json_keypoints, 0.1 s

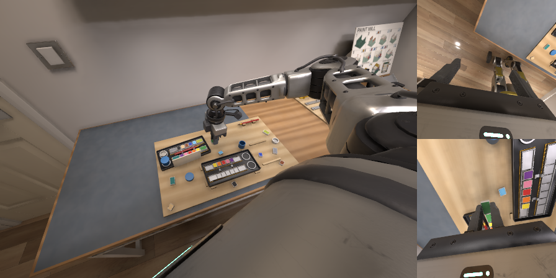R 411 -284 65, 1 0 -100, -97 24 -1, 18. L 300 300 321, 0 0 -100, 0 -100 0, 110. Base. Head -34 50. Camera 104 -43 534, 53 -36 -77, -56 -83 0
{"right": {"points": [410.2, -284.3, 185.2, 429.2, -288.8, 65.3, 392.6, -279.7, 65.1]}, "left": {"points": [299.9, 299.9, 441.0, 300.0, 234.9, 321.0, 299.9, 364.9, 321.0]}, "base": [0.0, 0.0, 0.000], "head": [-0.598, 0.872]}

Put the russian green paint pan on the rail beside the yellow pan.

{"right": {"points": [380.1, -252.8, 181.2, 390.2, -255.0, 61.2, 370.8, -250.2, 61.2]}, "left": {"points": [299.8, 300.0, 441.0, 299.9, 235.0, 321.0, 299.8, 365.0, 321.0]}, "base": [-0.1, 0.0, 0.000]}
